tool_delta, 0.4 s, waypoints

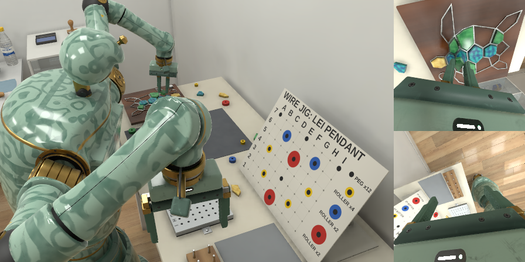R -40 498 445, 0 100 1, -97 1 -23, 110. L -183 752 1427, -13 99 0, -99 -13 6, 21. Base. Camera 812, -3 56 83, 100 5 0

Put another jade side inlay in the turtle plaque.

R500500500 L472510508498509442491 B500500500
